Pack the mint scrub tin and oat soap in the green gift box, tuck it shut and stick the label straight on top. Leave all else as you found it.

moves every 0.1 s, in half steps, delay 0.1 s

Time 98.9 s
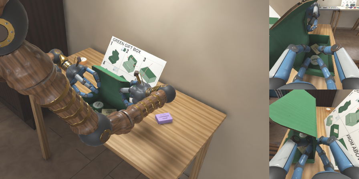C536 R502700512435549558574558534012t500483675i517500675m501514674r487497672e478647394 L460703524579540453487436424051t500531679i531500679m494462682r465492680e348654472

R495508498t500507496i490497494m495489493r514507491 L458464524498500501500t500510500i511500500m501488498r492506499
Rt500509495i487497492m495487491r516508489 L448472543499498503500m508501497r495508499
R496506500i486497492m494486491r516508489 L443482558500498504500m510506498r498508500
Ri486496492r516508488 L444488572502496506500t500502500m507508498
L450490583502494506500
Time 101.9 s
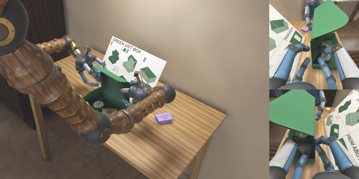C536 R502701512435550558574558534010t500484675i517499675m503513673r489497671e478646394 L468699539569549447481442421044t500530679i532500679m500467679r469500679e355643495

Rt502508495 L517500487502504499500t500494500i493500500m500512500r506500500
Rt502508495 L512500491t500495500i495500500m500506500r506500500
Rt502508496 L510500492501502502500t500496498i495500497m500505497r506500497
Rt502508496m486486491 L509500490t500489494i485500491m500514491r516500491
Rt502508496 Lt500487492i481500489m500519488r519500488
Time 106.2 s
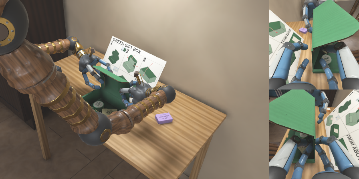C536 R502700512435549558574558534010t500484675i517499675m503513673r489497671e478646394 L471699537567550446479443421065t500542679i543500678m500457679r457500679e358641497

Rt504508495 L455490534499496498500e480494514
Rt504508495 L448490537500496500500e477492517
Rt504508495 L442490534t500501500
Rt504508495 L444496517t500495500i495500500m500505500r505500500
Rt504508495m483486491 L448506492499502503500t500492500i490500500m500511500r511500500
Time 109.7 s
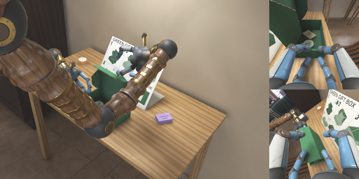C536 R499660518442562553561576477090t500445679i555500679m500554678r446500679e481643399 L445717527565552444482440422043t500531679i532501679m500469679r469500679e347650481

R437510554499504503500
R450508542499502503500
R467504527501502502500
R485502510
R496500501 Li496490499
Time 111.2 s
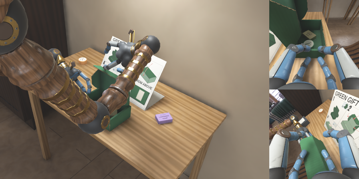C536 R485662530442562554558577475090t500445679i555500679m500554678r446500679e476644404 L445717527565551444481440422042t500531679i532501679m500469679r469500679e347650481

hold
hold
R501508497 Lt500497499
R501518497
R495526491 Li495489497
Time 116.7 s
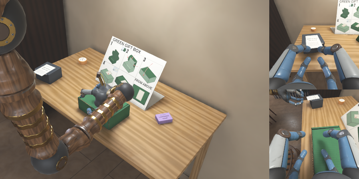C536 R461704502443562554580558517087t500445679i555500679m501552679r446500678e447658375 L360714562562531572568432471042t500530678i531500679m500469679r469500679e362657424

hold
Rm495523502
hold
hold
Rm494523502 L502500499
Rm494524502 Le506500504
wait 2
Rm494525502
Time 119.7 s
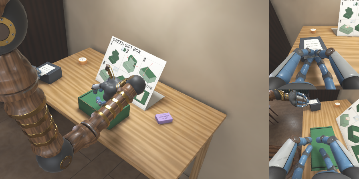C536 R471691498442562554579559517044t500478679i523500679m500541679r478500679e450657376 L369715572562531572568432471005t500513677i512501677m500489677r488500677e358658429

Ri499500500m500487500 Lt500492496i491499495m500512493r511500493
Rm500488500
Rt500504499i495500498m500498498r505500498
Rt500501500i501500500m500495499r500499500
Ri501500500
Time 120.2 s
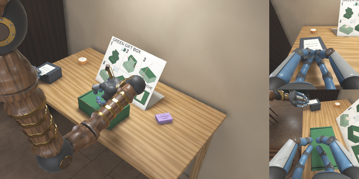C536 R471691498442562554579559517024t500481679i519500678m500524678r481500678e450657376 L369715572562531572568432471004t500512678i512501677m500489677r489501677e359658429

Rr498500501
R507500502499500498500t500499500 L497496497
R520502507499500496500 L496492495
R542506516498502494500 L495482493i493499496m500512493
R568510528495502491500 L495470491
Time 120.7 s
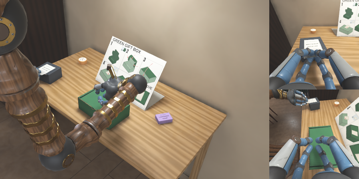C536 R474692499444563553580557517022t500480679i521500679m500521679r479500679e452657378 L369714572562531572568432471003t500512677i512501677m500490677r489501677e359658429

R585510534493502488500e570478544 L496460491t500496498i497499499m499507496r506499497
R591512536493504486500 L496448491
R578510531493504488500 L500442487t500496497e520494486
R553506523494502489500 L506440481t500495497i496499498m499508495r507500496
R533502513497502493500 L523446470t500494496i495499497m499510494r509500495
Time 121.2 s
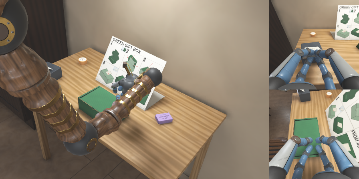C536 R496696509451572550586550512022t500480679i521500679m500521679r479500679e468652388 L368702569561531572568433471003t500512677i512501677m500489677r489500677e363656425

L548454458500502500500t500493496i494499496m499512493r510500494
R501498497499502498500 L569462451i493499496m499512492r511500493
L580468444502504499500e552474444
R499500498 L587474442t500496497i498499499m499508495r506500496e552470444
L590476443500504500500t500495497i497499499m499509495r507499496e547468442
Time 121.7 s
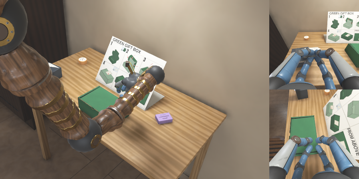C536 R499696510453573550587548510022t500480679i521500679m500521679r479500679e471650391 L385691557563532571568433470003t500512677i512501677m500490676r489501676e374651412

L590480443500504500500t500496497i498499499m499508495r506499496e542466441
L587484442499504498500t500496498e538464443
L590486443499506498500r506499497e533464447
L590488445500506500500e529464451
L594490448500506500500e525464454
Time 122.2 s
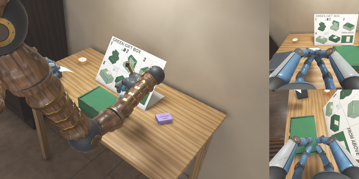C536 R500696510453573550587548510022t500480679i521500679m500521679r479500679e470650391 L410686541565532569567433468003t500512677i512501677m500490676r489500676e386641395

L592492450500506500500e523466459
L592494448500508500500e521468464
L592496448500508500500e520470467
L590502449498508501500e517470470
L589510447498506501500e515472473
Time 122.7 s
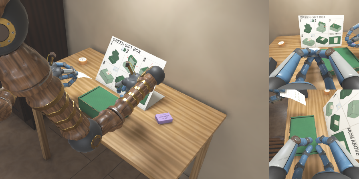C536 R500696510453573550587548510022t500480679i521500679m500521679r479500679e470650391 L434685528569533565565433464003t500512677i512501677m500490676r489500677e393631383

L588516445500506500500e519470476
L588520444500506500500e529468481
L585522447498506501500m498509495e525472486
L576522452t500495497m498510494r507500496e513482489
L558516461500504500500e506488493
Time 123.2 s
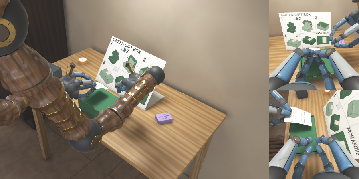C536 R500696510453573550587548510022t500480679i521500679m500521679r479500679e470650391 L462690512572534560564434461003t500512677i512501677m500490676r489500677e398623377

L535510474t500494497i496499498m498511493r509499495
L517504487t500495497i497499499m498510494r507499496
L504502494m500506497r506499497
hold
Lm500507496
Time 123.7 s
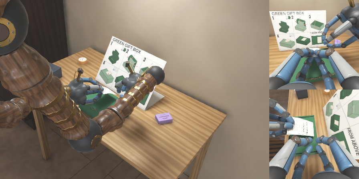C536 R500696510453573550587548510022t500480679i521500679m500521679r479500679e470650391 L469693507573534559563434460003t500512677i512501677m500489677r489500677e399621375

hold
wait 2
R494498500 L494498502
L493498503
R496498501
hold
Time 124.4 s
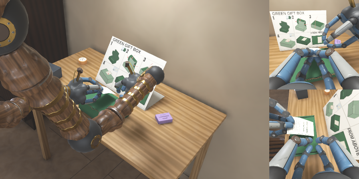C536 R499696510453573550587548510022t500480679i521500679m500521679r479500679e470650391 L469693508573534559563434460003t500512677i512500677m500489677r489500677e399621375

hold
R497498499 Lt500496498m499508495
hold
hold
Lt500495497i497499498m500506496
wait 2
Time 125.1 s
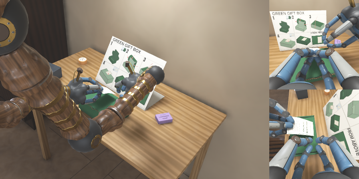C536 R499696510453573550587548510022t500480679i521500679m500521679r479500679e470650391 L469693508573534559563434460004t500512677i512500677m500489677r489500677e399621375

R489500504 L497508499
R480504510 L495518498t500496498i498499499m500508496r507500496
R467510519 L495528498498498501500
R457514527 L494534496
R450518532 L492534496495498504500
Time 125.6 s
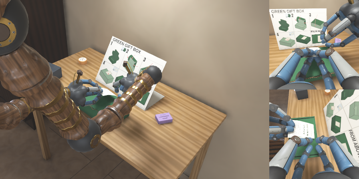C536 R496697512453573550587548510022t500480679i521500679m500521679r479500679e469650391 L468696507573535559564434461003t500512677i512500677m500489677r489500677e397623376

R450518532 L492532495495500508500
R452518526 L493528494492500512500
R458522520 L493524494490500512500
R468526512 L496514495493500509500
R477526507 L497508497496500506500t500495497i496499498m499510494r509500495
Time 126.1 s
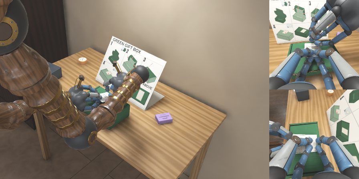C536 R483703520453573549587548510022t500480679i521500679m500521679r479500679e466651393 L467706506569544558569436465003t500512677i513500677m500489677r489500677e401622378

R479524501 Li497499498m499509495r508500495
R485520499 L496498500498500501500t500496498i497499499m500506497
R491512499 Lm500507496r507500496
R493508498 L498498501t500495497i496499498m500508495
Rr496501501 Li495499497m500510494r508500495
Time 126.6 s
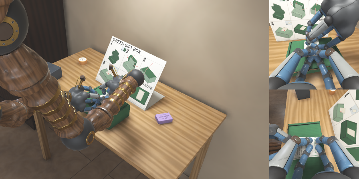C536 R480709521453573550587548510020t500480679i521500679m501519678r482499678e464651393 L467707506568547556571438467004t500512677i513501677m500489677r489500677e403620378

Rm498503502 Lt500493496i493499496r510500494
R494506500m498504502r495502502 Lm500511494
Rr494502503 Lt500493496
Rm498505503r493502503 Lt500495496i495499497m500508495r508500495
Rm497505503r493502503 Lt500498499i498500499m500503498r503500498
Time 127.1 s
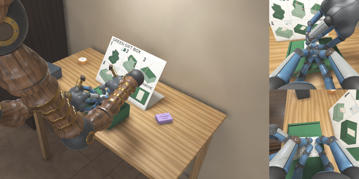C536 R480709521454574550587548510019t500480679i521500679m501518677r482499677e464651393 L467707506568547556571438467003t500512677i512501677m500489677r489500677e403620378

Rm497506503r493502503 L498496501t500501500i501500500m500499500r499500500
Rm497506503r492502503 Lt500501500i502500500m500499500r499500500
Rm497507503r492503503 Lt500502500i502500500m501498500r498500500
Rm497507504 Lt500502500i503500500m501498500r498500500
Rm498508504 Lt500506500i506500500m502494499r494500500
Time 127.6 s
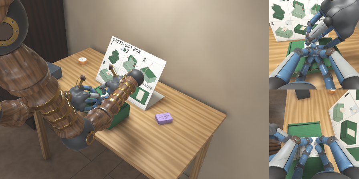C536 R479709521454573550587548510019t500480679i521500679m500518678r481499678e464651393 L467707506568547556571437467008t500514678i514501677m499486678r487500677e403620378

Rm498508504 Lt500511500i509500501m502490500r491500501
Rr493503503 Lt500509501m502489501r491500501
Rm498509504 Lt500505501i506499502m500493502r494500502
hold
Rm498510504r492503503 L497498499m499500501r498500501
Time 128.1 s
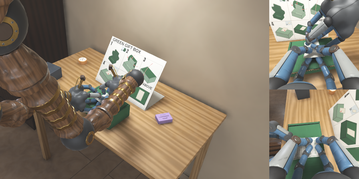C536 R479709521454573550587548510020t500480679i521500679m500519678r480500678e464651393 L467707506568547556571437467029t500524678i522501678m501476678r478500678e403620378

L494496496
L486496486
Rm498511504r492503504 L476496477e495488481
R495506498 L468496467e504478477
R493502498m498511505 L461496465e511472479
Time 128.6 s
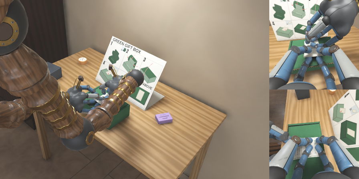C536 R479709521454573550587548510020t500480679i521500679m500519678r480500678e464651393 L464706503568547556571438467030t500525679i524500679m500475679r475500679e402619376

R491492493m498511505 L451492484e515478490
R486484486 L441486507e513490501
R475488473r495500502 L431480526e502508512
R464494462m499502500r503498498 L428480536500504500500e491526521
R465506464m501494497r506498497 L436488539500514500500
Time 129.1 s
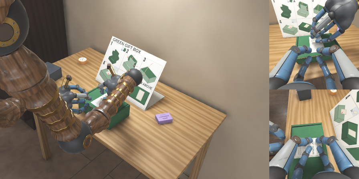C536 R477706518454573550587548510031t500480679i521500679m498530683r472503682e461653390 L450703501568547557571438467030t500525679i524500679m500475679r475500679e404615373

R474518476m502491496r506498497 L449498541500524500500
R487520488 L462502540501532502500
R494516496 L472504538499536503500
R498506501m498499500 L478502538498538501500
R496496500m497501501 L483498541500538500500e439578589
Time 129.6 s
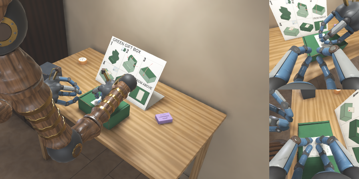C536 R471709512454573550587548510020t500480679i521500679m502519678r480499678e456655384 L438702511578548540562439452030t500525679i524500679m500475679r475500679e392633386

R488486492m497502501 L485502546501538502500e435574601
R484480485m498502501r499501501 L486506548501538502500e426570611
R483492483 L488512547500536500500
R483510483m500501500 L490516548498534501500
R489516487 L493520545499532503500
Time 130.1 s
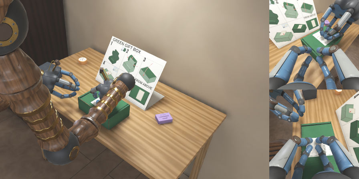C536 R469707509454573550587548510021t500480679i521500679m499520679r479500679e453656382 L435704523586549511543440433030t500525679i524500679m500475679r475500679e374652412

R496512495m501500500 L496522540501530502500
R499508498 L499524537500528500500
R499504498r499501500 L502526533500528500500
R497498499m499503502 L504528528500526500500
R499488498m498504502r498502501 L507528525500526500500
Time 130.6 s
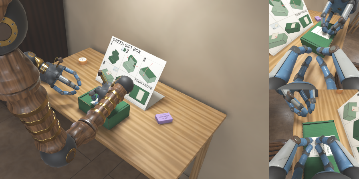C536 R468710508454573550587548510019t500480679i521500679m501518677r481498678e452657381 L434709532585551488525440424030t500525679i524500679m500475679r475500679e350659443

R504474492r498502501 L513526523502528499500e442478624
R511462485t500498500i502500500m499503500r498500500 L516526520503530501500
R525456469t500492500i507500500m500507500r493500500 L525526516501532502500
R540454453t500487500i513500500m500512500r488500500 L528528513501532502500
R551452442t500484500i517500500m501516500r483500500 L532522505501528502500
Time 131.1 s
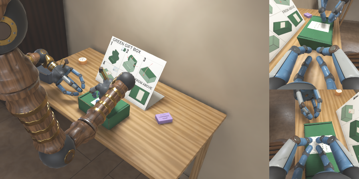C536 R470702505454574550587548510027t500477679i523500679m499523679r477500679e451657379 L438718539577552462502440420030t500525679i524500679m500475679r475500679e336652477

R556452434t500488500 L533516496503520501500
R556452432m500508500 L531508486502512499500
R558450431 L529502476
R556450434 L528500472
R552454440 L526498473
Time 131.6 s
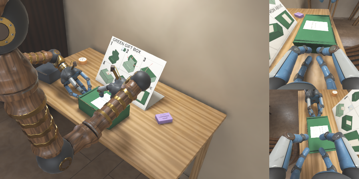C536 R485689488454573550587548510059t500461679i539500679m500539679r461500679e450658375 L446722537569552450488440421030t500525678i524500679m500475679r475500679e343645493

R541466455 L520498480t500501501
R522482474 L511496489
R508492488 L493490505
L470484522t500502501i501500500m500499500
R499498498 L458472535t500507500i506500500m500494500r494500500
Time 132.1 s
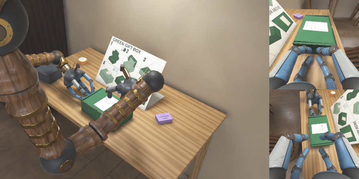C536 R494682478454573550587548510060t500460679i539500679m500540679r460500679e453657374 L450722533569552450488440421030t500524679i524500679m500475679r475500679e343646490

L454456537t500512500i512500500m500488500r488500500e476486522
L456440536t500513500i514500500m500486500r486500500e471488519
L457426533
L459416533t500504500
L459414533
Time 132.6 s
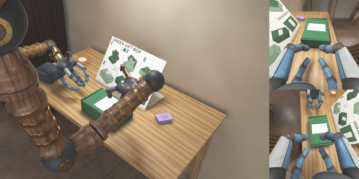C536 R494682478454573550587548510060t500460679i539500679m500540679r460500679e453657375 L438708544569553451489440421057t500539679i537500679m500462679r462500679e336645492

L464424529
L472440523
L483462513
L493482505
L499494498500502500500e497490514
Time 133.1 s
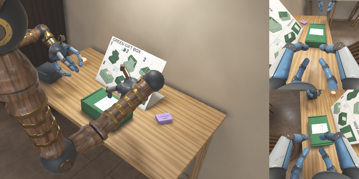C536 R494682478454573550587548510060t500460679i539500679m500540679r461500679e453657375 L430691551569553451489440421060t500540679i540500679m500460679r460500679e331643495

hold
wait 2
L501498497
hold
hold
R502498495 L504498494
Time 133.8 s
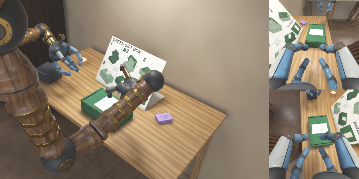C536 R494682478454573550587548510060t500460679i539500679m500540679r461500679e453657375 L429690552569553450488440421060t500540679i540500679m500460679r460500679e330642496

hold
hold
hold
hold
hold
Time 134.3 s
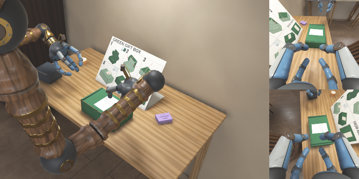C536 R495682478454573550587548510060t500460679i539500679m500540679r460500679e453657375 L430690551569553450488440421060t500540679i540500679m500460679r460500679e330642496

hold
hold
hold
hold
hold
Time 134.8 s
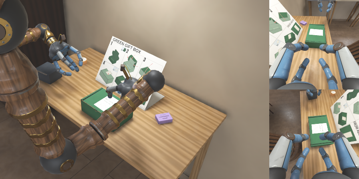C536 R495682478454573550587548510060t500460679i539500679m500540679r461500679e453657375 L430690551569553450488440421060t500540679i540500679m500460679r460500679e330642496

done
